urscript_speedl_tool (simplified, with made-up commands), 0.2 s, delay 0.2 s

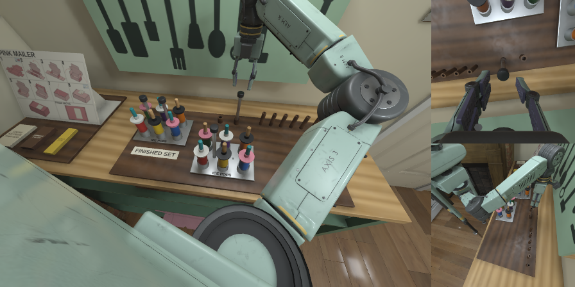R 102 286 520, 0 100 -1, -96 0 29, 46. Base. Head 26 52. Camera 514, 0 79 62, 100 0 0

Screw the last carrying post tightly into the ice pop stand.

speedl(in_tool([-0.003, -0.001, 0.097, 0.00, 0.00, 0.00]), a=5)
rq_move(157)
set_base([0.000, 0.000, 0.00])
set_head([0.00, 0.00])
